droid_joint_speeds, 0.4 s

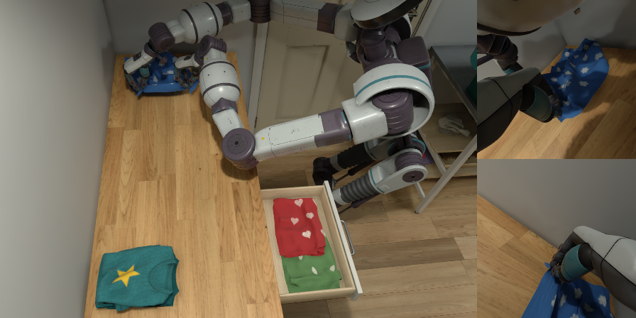R joints 108 30 -85 68 64 -52 29, 980 -122 896, 2 0 -100, 96 27 2, 0, tips 20 46 153, 30 62 154, 8 63 155. L joints 93 12 -71 92 32 -85 60, 778 -174 901, 2 0 -100, -98 19 -2, 0, tips 20 -47 154, 29 -64 155, 4 -59 153. Torso joints 423. Base. Camera 499 1084 2019, 2 -61 -79, -99 -10 5

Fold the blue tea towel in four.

[0.00, 0.01, 0.00, 0.01, -0.01, 0.00, 0.01, 1.00, 0.000, 0.000, 0.000, 0.000, 0.000, 0.000, 0.000, 0.000, 0.000, 0.00, 0.00, 0.00, 0.01, 0.00, 0.00, 0.00, 1.00, 0.000, 0.000, 0.000, 0.000, 0.000, 0.000, 0.000, 0.000, 0.000, 0.000, 0.000, 0.000, 0.000]
